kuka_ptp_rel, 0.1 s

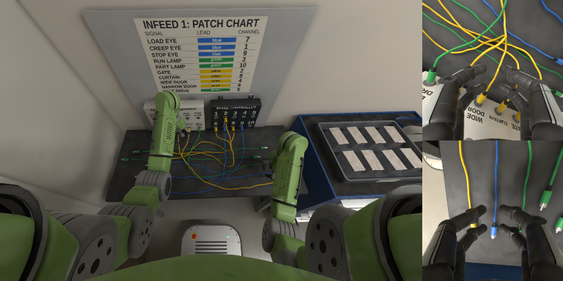R joints 17 -18 36 90 126 141 99, 400 -288 49, -1 3 -100, 99 16 -1, 19, tips 19 -17 147, 18 18 147, -18 18 147, -18 -18 147. L joints -4 16 22 75 121 147 66, 556 164 107, 0 0 -100, -52 85 -1, 20, tips 19 18 147, 18 -18 146, -18 -18 147, -18 18 147. Torso joints 821. Base. Head 0 57. Camera 103 0 794, 54 0 -84, 0 -100 0

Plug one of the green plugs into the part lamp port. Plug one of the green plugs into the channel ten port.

R: PTP_REL {A1 -1.37, A2 1.65, A3 -0.46, A4 -1.22, A5 -0.25, A6 0.20, A7 1.78}
R: GRIP(19.1)
L: PTP_REL {A1 2.61, A2 -1.22, A3 0.10, A4 1.40, A5 -0.41, A6 0.78, A7 2.21}
L: GRIP(19.8)
